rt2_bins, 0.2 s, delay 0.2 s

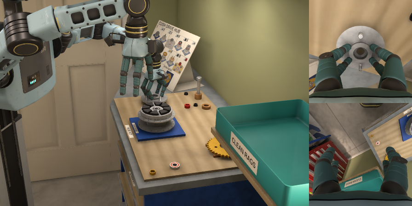R 560 -192 372, 0 0 -100, 0 100 0, 112, tips 19 -66 131, 19 66 131, -19 66 131, -19 -66 131. L 411 463 50, 0 0 -100, -60 -80 0, 41, tips 19 28 131, 19 -29 132, -19 -29 132, -19 30 131. Base. Camera 909 -1187 785, -26 87 -41, 96 29 0

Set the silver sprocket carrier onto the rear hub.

0 128 128 128 128 128 128 0 128 128 128 128 128 128 128 128 128 128 128 128 128 128 128 128 128 128 223 127 122 124 128 137 121 128 137 120 128 119 121 128 128 128
